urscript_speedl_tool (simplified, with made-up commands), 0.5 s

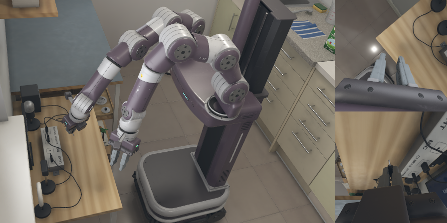R -224 1119 1008, -28 93 26, -68 0 -74, 9. L -17 1034 790, -14 96 -25, -87 0 49, 27. Base. Camera 1806, 11 69 72, 99 -15 0

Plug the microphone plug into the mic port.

right: speedl(in_tool([-0.001, 0.041, -0.015, -0.29, -0.44, -0.49]), a=5)
right: rq_move(255)
left: speedl(in_tool([0.000, 0.000, 0.000, 0.00, 0.00, 0.00]), a=5)
left: rq_move(183)
set_base([0.000, 0.000, 0.000])
